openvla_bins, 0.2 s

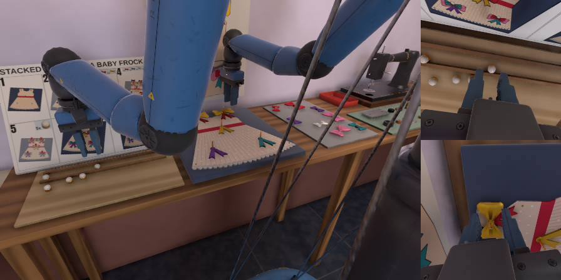R 82 -160 915, 0 86 50, 51 43 -74, 33. L -324 26 615, 1 86 50, 93 -19 30, 24. Base. Camera 389, -1 -87 -50

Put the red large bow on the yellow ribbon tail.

160 122 138 128 89 105 101 128 128 128 128 128 128 64 128 128 128
